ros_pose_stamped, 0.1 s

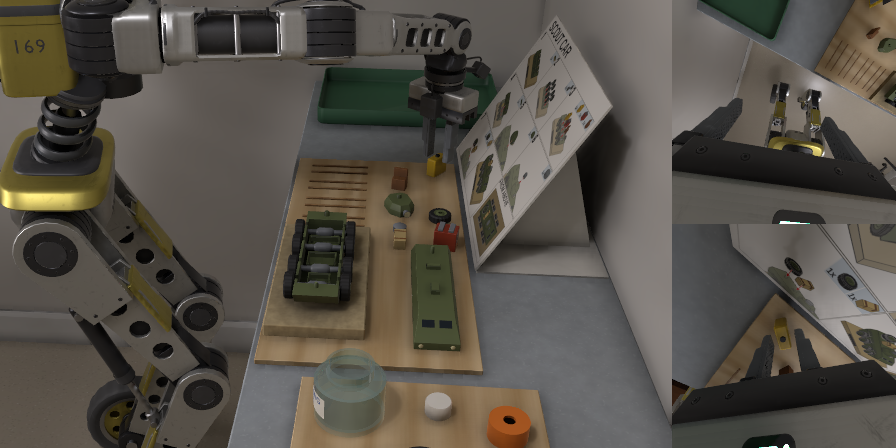R 575 -56 51, 0 0 -100, 65 -76 0, 30. L 306 152 342, 0 0 -100, 0 -100 0, 110. Base. Camera 178 -1336 662, 15 86 -50, 99 -16 1
right_pose: {position: {x: 0.5754, y: -0.0561, z: 0.0507}, orientation: {x: -0.939, y: -0.345, z: 0.002, w: 0.000}}
right_gripper: {position: 0.0301}
left_pose: {position: {x: 0.3065, y: 0.1517, z: 0.3417}, orientation: {x: 1.000, y: 0.001, z: 0.000, w: 0.001}}
left_gripper: {position: 0.1100}
base: {forward: 0.0000, left: 0.0000, turn_left: 0.000}

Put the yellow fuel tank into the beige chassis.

right_pose: {position: {x: 0.5754, y: -0.0560, z: 0.0398}, orientation: {x: -0.939, y: -0.345, z: 0.002, w: 0.000}}
left_pose: {position: {x: 0.3064, y: 0.1517, z: 0.3418}, orientation: {x: 1.000, y: 0.001, z: 0.000, w: 0.001}}
base: {forward: -0.0001, left: 0.0000, turn_left: 0.000}
